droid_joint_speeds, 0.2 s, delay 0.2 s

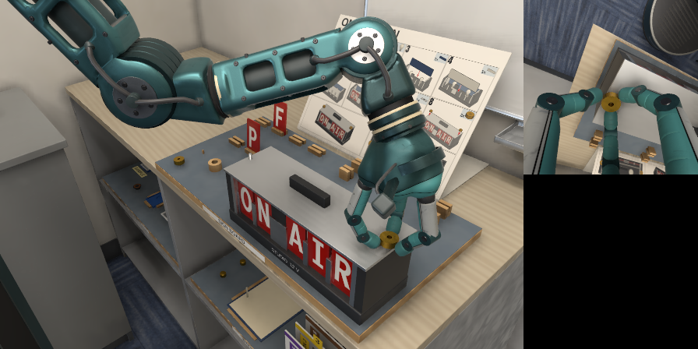R joints 25 27 77 -31 -79 -129, 502 -253 154, -1 0 -100, -24 97 0, 25, tips 0 -21 151, 18 10 151, -19 11 152. Torso joints 830. Base. Camera 220 -598 555, 25 78 -57, 94 -34 -6

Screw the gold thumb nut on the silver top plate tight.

[0.13, -0.06, 0.09, 0.66, 0.18, -1.09, 0.81, 0.000, -0.007, 0.005, 0.005, 0.001, 0.003, 0.000, 0.000, 0.000, 0.000, 0.000, 0.000, 0.00]
